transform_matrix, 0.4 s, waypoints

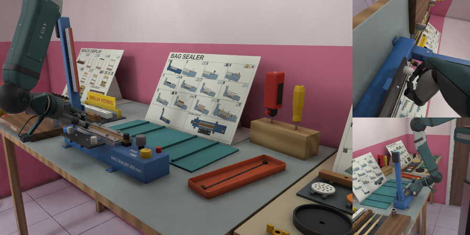R 381 -257 883, 21 -84 -51, 97 23 3, 0, tips 17 36 106, 19 55 108, 7 44 68. Base. Camera -499 -459 1138, 96 -5 -26, -6 -100 -1
matrix: -0.093 0.973 0.213 0.381 0.499 0.230 -0.835 -0.257 -0.861 0.029 -0.507 0.883; gripper: 0.000; thumb: 0.017 0.036 0.106; index: 0.019 0.055 0.108; middle: 0.007 0.044 0.068
base: 0.000 0.000 0.000

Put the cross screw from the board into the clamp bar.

matrix: -0.093 0.972 0.214 0.381 0.500 0.231 -0.835 -0.257 -0.861 0.029 -0.507 0.881; thumb: 0.017 0.038 0.105; index: 0.019 0.054 0.107
